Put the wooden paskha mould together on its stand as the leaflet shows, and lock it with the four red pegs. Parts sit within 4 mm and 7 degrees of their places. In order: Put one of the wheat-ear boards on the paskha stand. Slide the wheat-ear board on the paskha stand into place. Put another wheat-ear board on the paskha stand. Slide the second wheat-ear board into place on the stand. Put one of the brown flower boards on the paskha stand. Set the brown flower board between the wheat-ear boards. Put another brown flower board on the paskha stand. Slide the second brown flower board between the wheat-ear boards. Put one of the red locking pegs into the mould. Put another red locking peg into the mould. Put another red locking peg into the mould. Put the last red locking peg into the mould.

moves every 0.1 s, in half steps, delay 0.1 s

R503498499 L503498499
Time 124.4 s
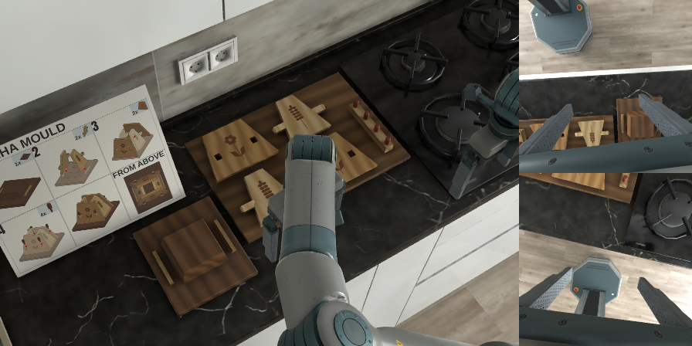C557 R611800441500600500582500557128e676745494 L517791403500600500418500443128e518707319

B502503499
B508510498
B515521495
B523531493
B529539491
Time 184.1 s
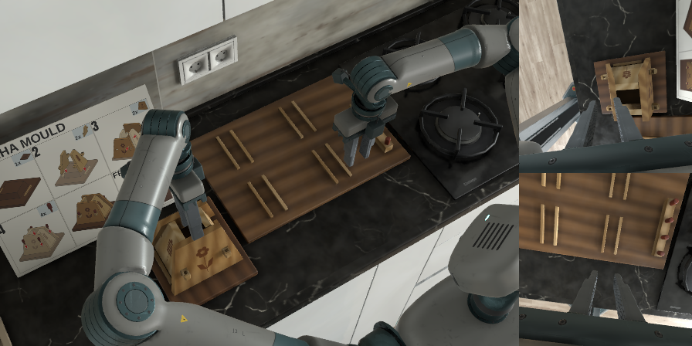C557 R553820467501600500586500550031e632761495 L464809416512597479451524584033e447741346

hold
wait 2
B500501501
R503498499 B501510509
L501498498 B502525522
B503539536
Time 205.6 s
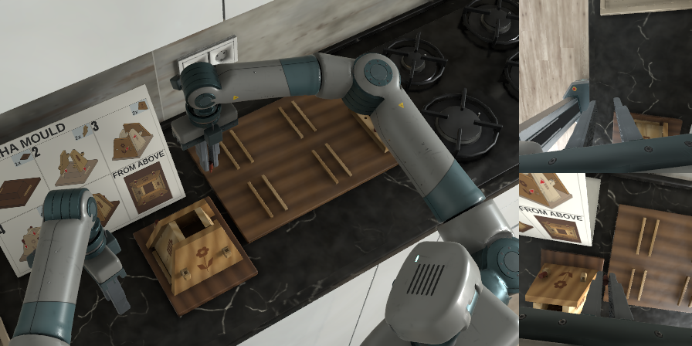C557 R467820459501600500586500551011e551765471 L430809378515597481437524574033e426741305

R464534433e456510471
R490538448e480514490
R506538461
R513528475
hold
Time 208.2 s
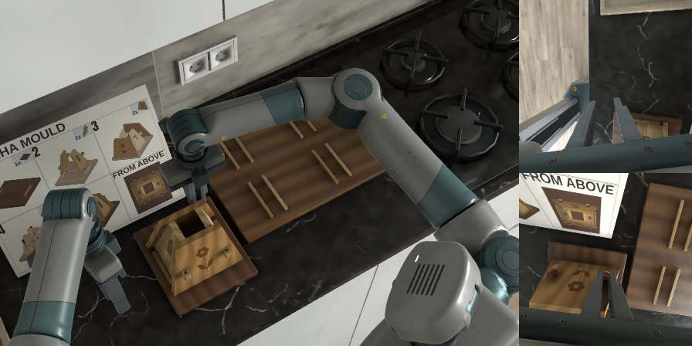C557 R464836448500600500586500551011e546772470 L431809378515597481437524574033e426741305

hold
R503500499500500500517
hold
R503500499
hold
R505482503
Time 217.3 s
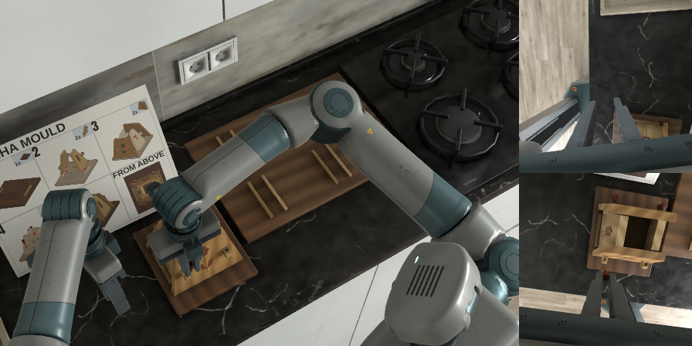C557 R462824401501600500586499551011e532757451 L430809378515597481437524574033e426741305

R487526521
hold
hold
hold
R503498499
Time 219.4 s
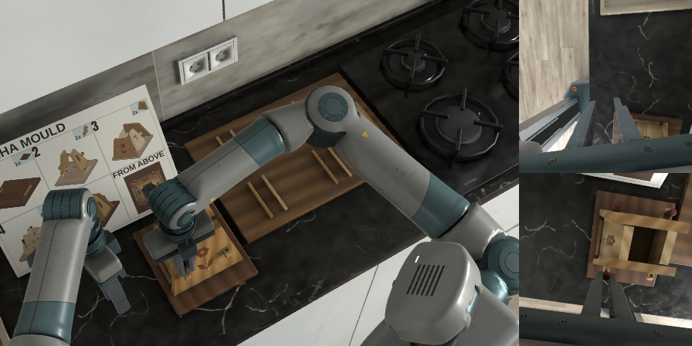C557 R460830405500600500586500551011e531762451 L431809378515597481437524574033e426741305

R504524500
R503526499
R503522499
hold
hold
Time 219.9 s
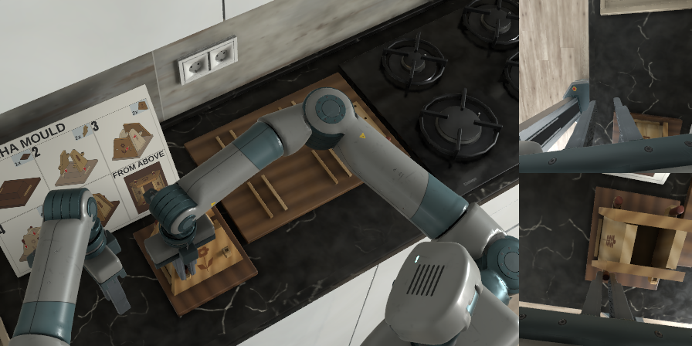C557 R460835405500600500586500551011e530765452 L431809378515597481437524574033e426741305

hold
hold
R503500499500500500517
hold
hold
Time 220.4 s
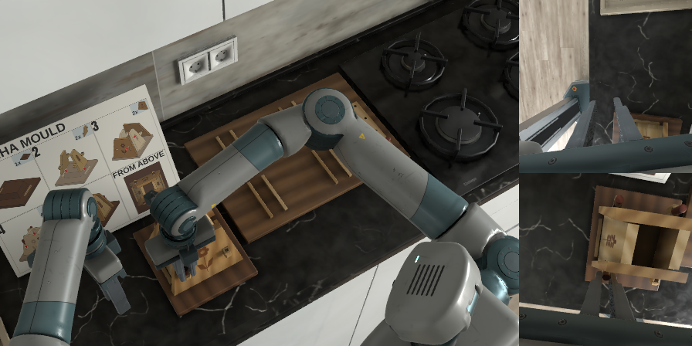C557 R460836405500600500586500551028e530765452 L431809378515597481437524574033e426741305

hold
R504482497
R503454490
R515430487
R536420487
R567430500e544452524
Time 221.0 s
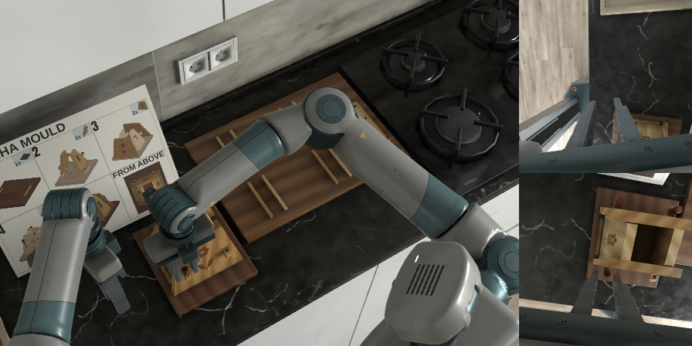C557 R460829403500600500586500551028e531760451 L430809378515597481437524574033e426741305

R593446524e568460552
R612468549e587474572
R618486568e598490585
R620498578e605500586
R617506583
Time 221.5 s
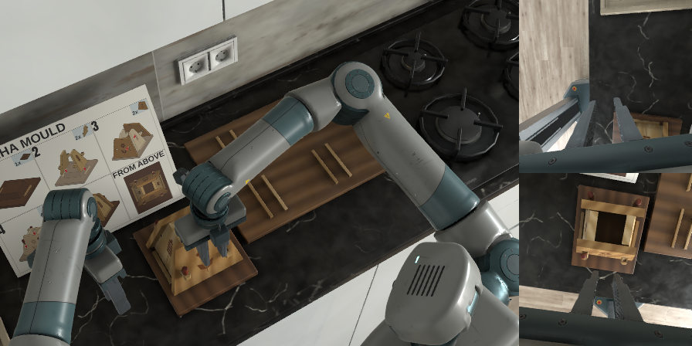C557 R479821411499600501586501551028e549754465 L431809378515597481437524574033e426741305

R616510585
R615514587
R613516588499502497503
R612518589e623526563
R612518589e628528557
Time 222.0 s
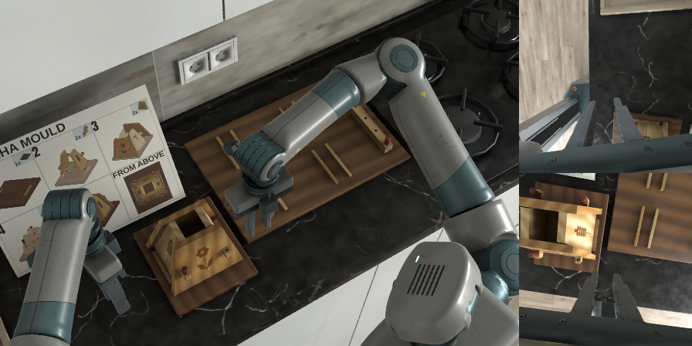C557 R502823428499600500586501550031e573758481 L431809378515597481437524574033e426741305

R611518591e631528550
R609518590e632536544
R609520590e632536535
R609520590e636538528
R609520590e638538520
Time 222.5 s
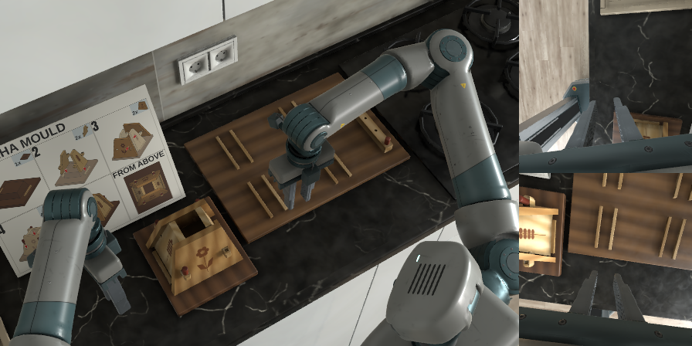C557 R523827447500600500587500550031e600764489 L431809378515597481437524574033e426741305

R609518590e640538512
R609518590
R607518589
R607520589
R606518591
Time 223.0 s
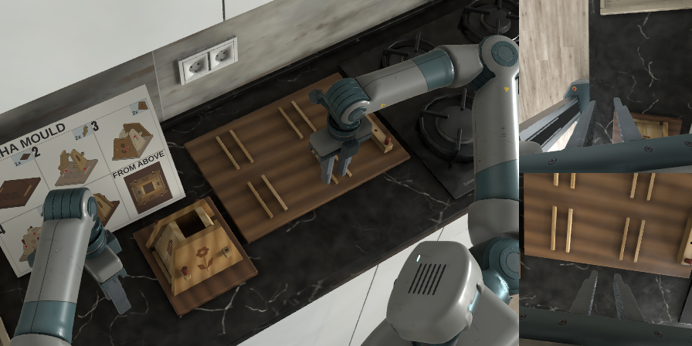C557 R545832466500600500587501550031e629773490 L431809378515597481437524574033e426741305

R606518591e622538476
R606518591e615534470
R606518591
R607518589
R607516589
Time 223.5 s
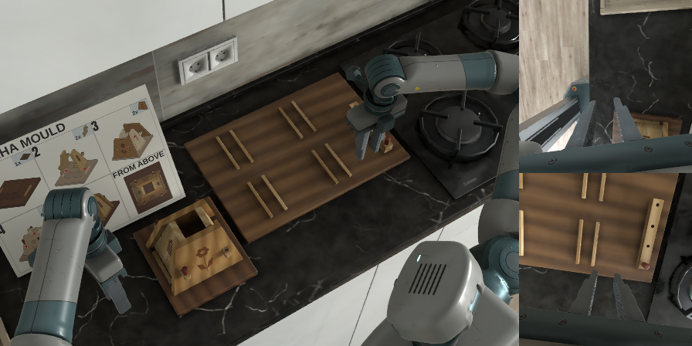C557 R564835483500600499587501550031e649779486 L431809378515597481437524574033e426741305

R589514573
R557508546
hold
hold
hold
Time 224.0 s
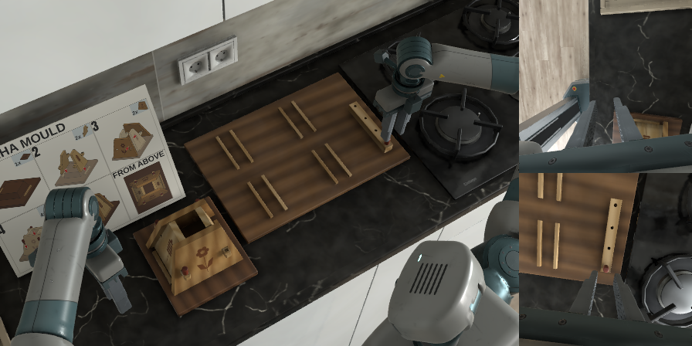C557 R580838497500600499587500550031e662785480 L431808378515597481437524574033e426741305

hold
hold
hold
R499498497
R497498496
hold
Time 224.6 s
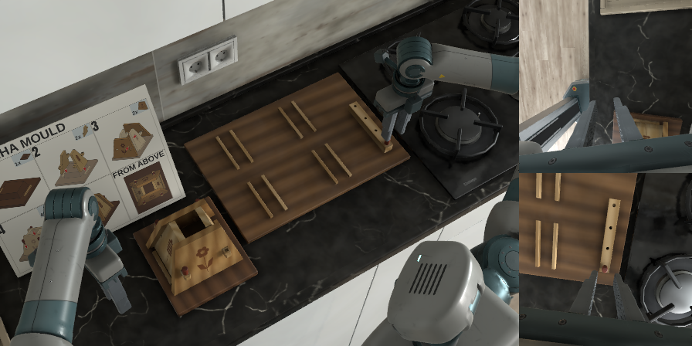C557 R580838497500600500587500550031e662785480 L431809378515597481437524574033e426741305

hold
hold
hold
R499520497
R498544499499498502495
R498556499
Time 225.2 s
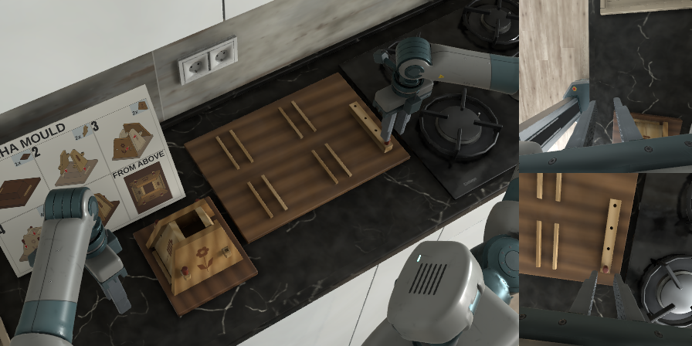C557 R579839497500600500587500550031e662785480 L431809378515597481437524574033e426741305

R498552499
R501534498502500501500
hold
hold
R499498497500500500474
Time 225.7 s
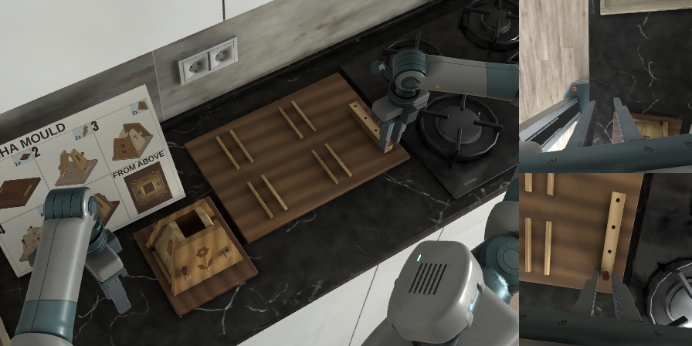C557 R579848497500600500586500550026e663788480 L431809378515597481437524574033e426741305

hold
hold
R501498498
hold
hold
R501466498e495484502
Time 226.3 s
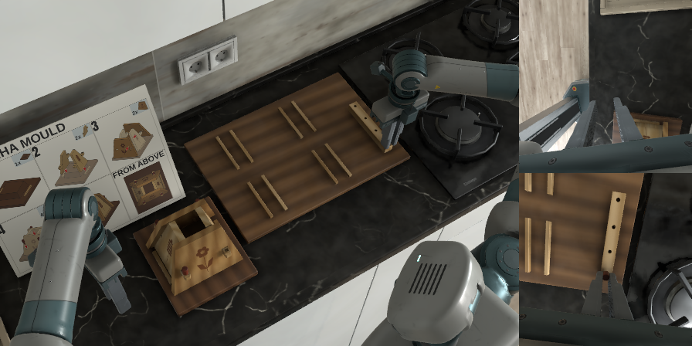C557 R579848497500600500586500551011e663788480 L431809378515597481437524574033e426741305

R496434494e489472504
R476410477
R454410453
R430420429
R415434415
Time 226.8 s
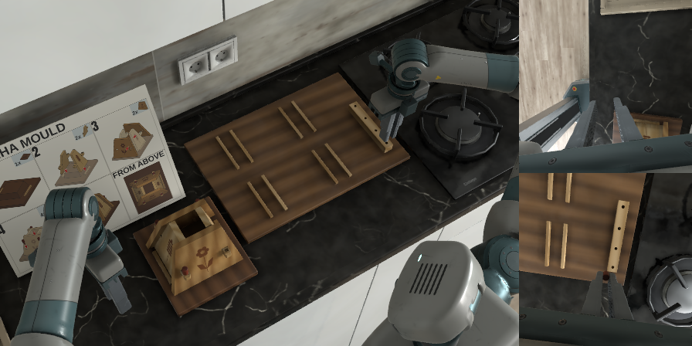C557 R575835493499600500586501550011e660783481 L431809378515597481437524574033e426741305

R406446406e403448532
R402454400e396444529
R401460399
R400466396
R399470398
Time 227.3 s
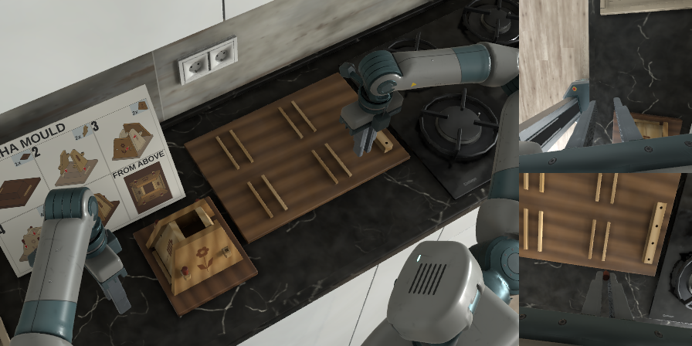C557 R553824472500600500586500550011e635771488 L431809378515597481437524574033e426741305

R399474398e370450509
R399478398
R399478398
R396482399
R395484401e359458479
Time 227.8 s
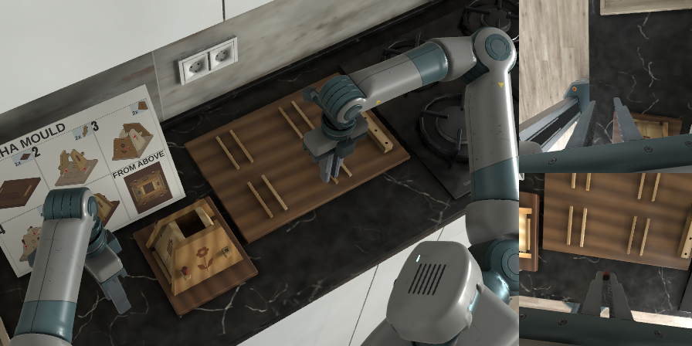C557 R532819451500600500586500550011e608761489 L431809378515597481437524574033e426741305

R394486400
R395488401
R393492402
R392496403e364476450
R390502407
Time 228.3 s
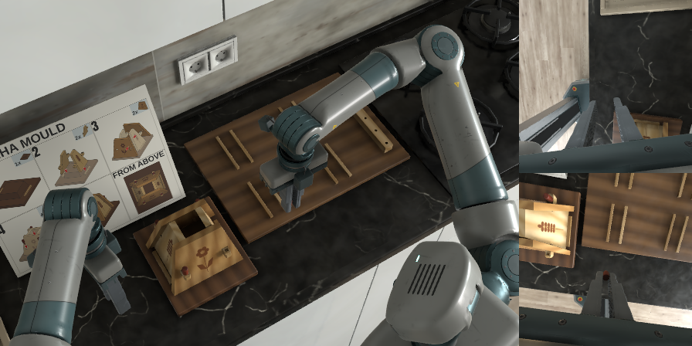C557 R510818431501600500586500550011e579754481 L431809378515597481437524574033e426741305

R390506411
R390512420
R395520432
R411530455
R430536479e437522469
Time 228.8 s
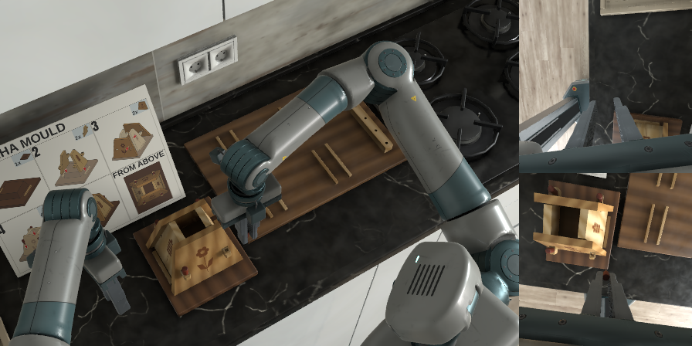C557 R488821416501600500586499550011e554754469 L430809378515597481437524574033e426741305

R453540504
R470538519
R487528518
R495516511
hold
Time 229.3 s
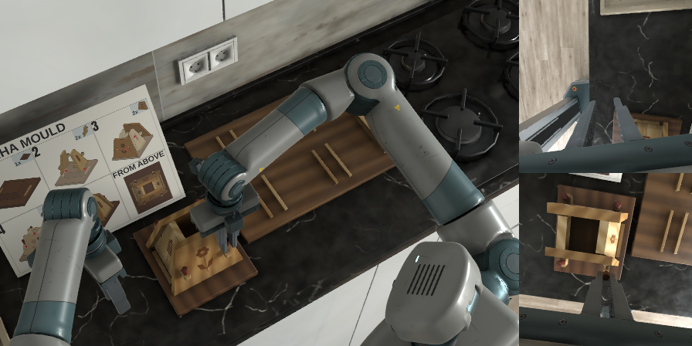C557 R481827417500600500586500551011e550757467 L431809378515597481437524574033e426741305

hold
hold
hold
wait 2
R505498503
hold
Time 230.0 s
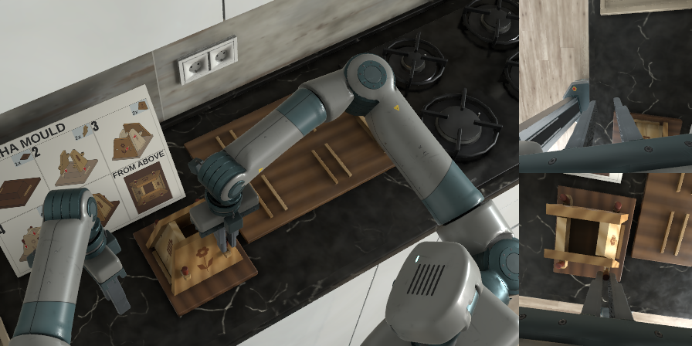C557 R481828417500600500586500551011e550758468 L431809378515597481437524574033e426741305

hold
R504498500
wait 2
R504504500
R504510500
R504514502
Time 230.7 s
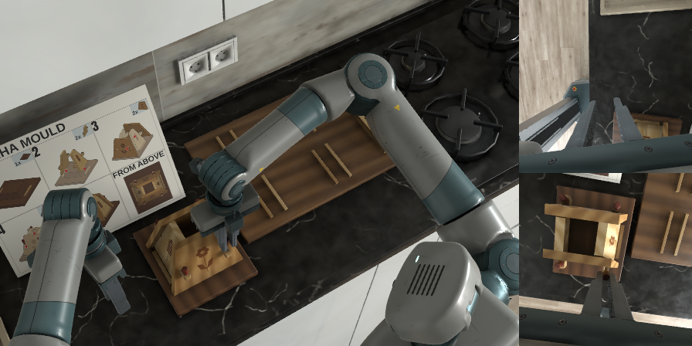C557 R481829418500600500586500551011e550758468 L431809378515597481437524574033e426741305

R502518501
R502520501
R503524499
R504526497
R504526497
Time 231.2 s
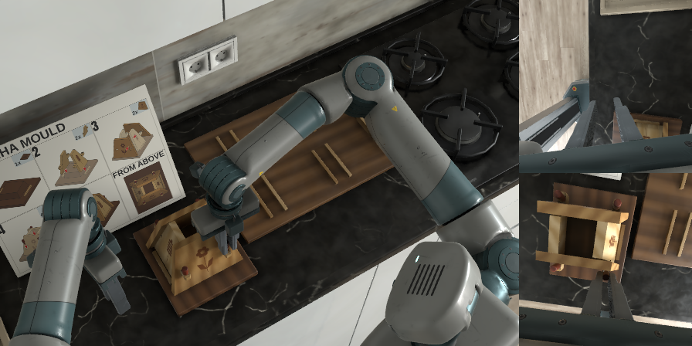C557 R481833418500600500586500551011e549761469 L431809378515597481437524574033e426741305

R504520497
hold
hold
hold
R504498500500500500517
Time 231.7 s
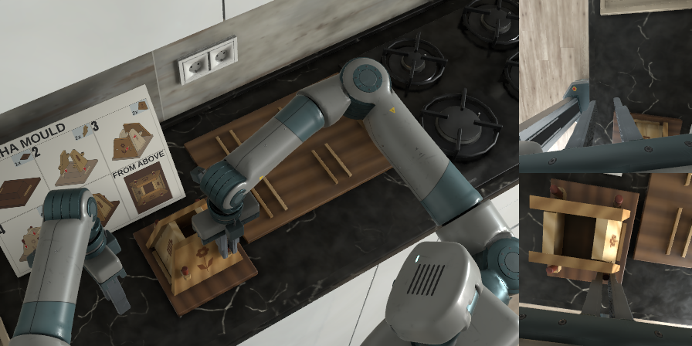C557 R481836418500600500586500551011e549762469 L431809378515597481437524574033e426741305

hold
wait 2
R504494500
R508470497
R515442496500500500505
R538420501
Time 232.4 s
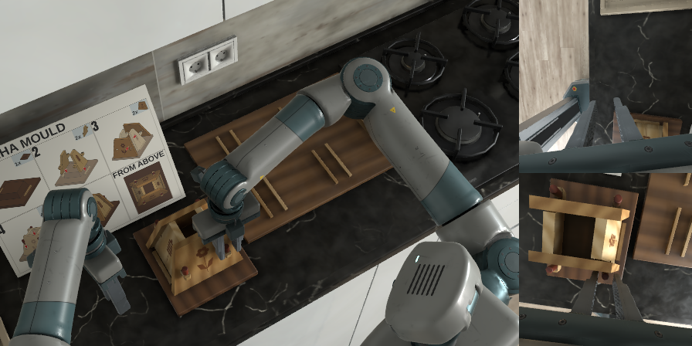C557 R482834418500600500586500550028e550760469 L430809378515597481437524574033e426741305

R561412508500500500508
R581412525e577450525
R592414544500500500507e593454533
R597420557e604464538
R597424566e606474538
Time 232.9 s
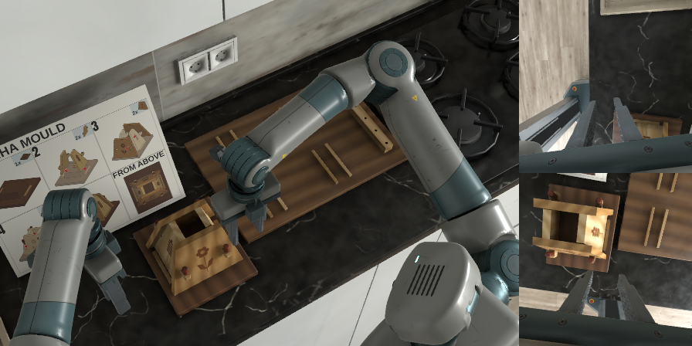C557 R493818421499600500586501550048e561752472 L431809378515597481437524574033e426741305

R595428570e607482536
R587434568e599486529
R564452547
R536474527
hold
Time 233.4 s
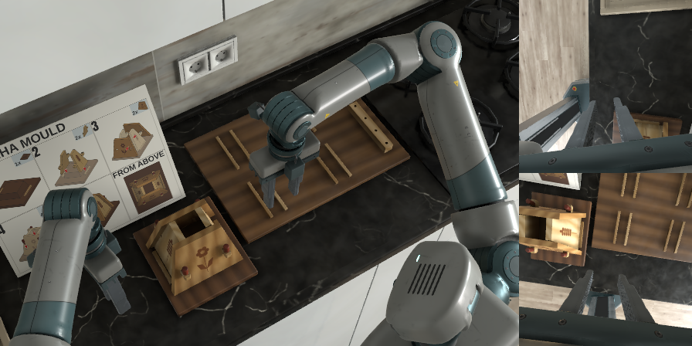C557 R511804435499600500586501550048e583747479 L431809378515597481437524574033e426741305

hold
hold
hold
hold
hold
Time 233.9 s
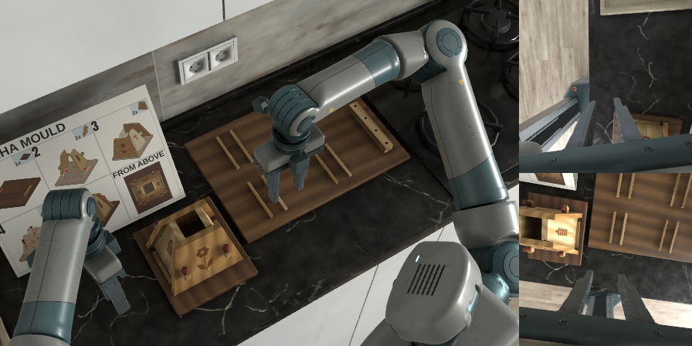C557 R512803435500600500586500551048e583747479 L431809378515597481437524574033e426741305

hold
hold
hold
hold
hold
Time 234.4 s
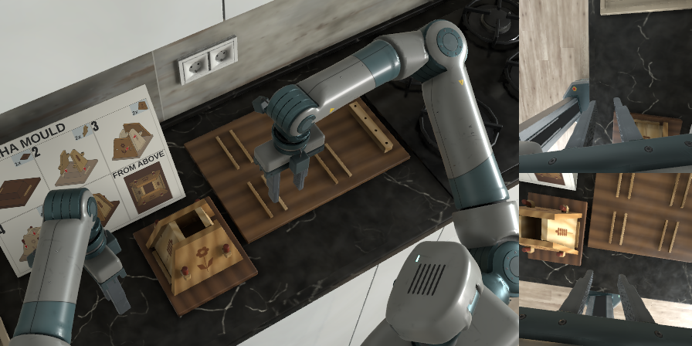C557 R512803435500600500586500551048e583747479 L431809378515597481437524574033e426741305

hold
hold
hold
hold
hold
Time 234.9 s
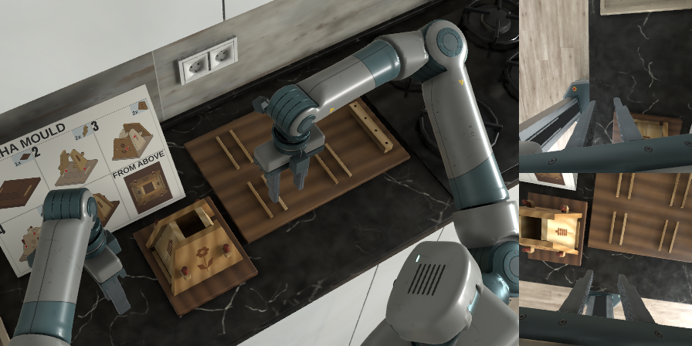C557 R512803435500600500586500551048e583747479 L431809378515597481437524574033e426741305

done
